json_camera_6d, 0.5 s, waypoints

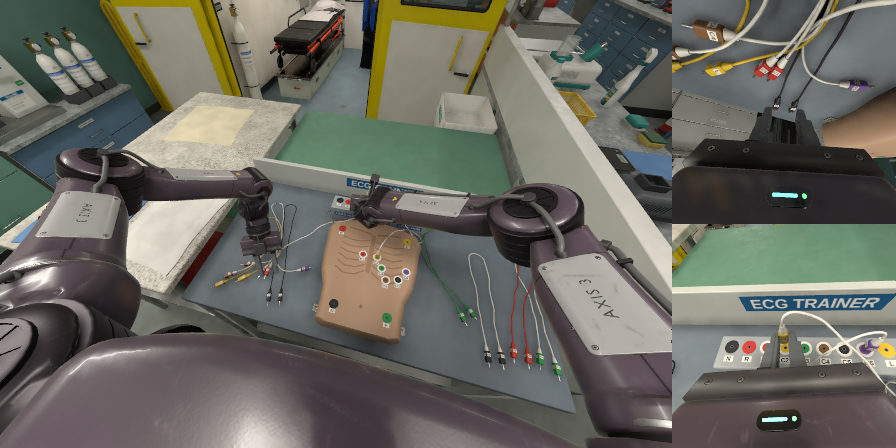R 114 -92 805, 12 -31 94, 99 12 -9, 12. L -211 148 704, 12 94 32, 98 -16 12, 34. Base. Camera 717, 0 -60 -80
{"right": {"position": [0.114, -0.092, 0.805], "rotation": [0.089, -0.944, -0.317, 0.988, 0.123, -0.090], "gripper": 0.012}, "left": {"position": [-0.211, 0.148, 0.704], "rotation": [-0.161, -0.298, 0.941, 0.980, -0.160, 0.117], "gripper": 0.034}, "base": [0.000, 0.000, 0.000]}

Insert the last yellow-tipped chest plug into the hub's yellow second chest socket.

{"right": {"position": [0.114, -0.092, 0.805], "rotation": [0.088, -0.944, -0.317, 0.988, 0.123, -0.090], "gripper": 0.000}, "left": {"position": [-0.226, 0.163, 0.712], "rotation": [0.132, -0.303, 0.944, 0.986, 0.136, -0.095], "gripper": 0.034}, "base": [0.000, 0.000, 0.000]}
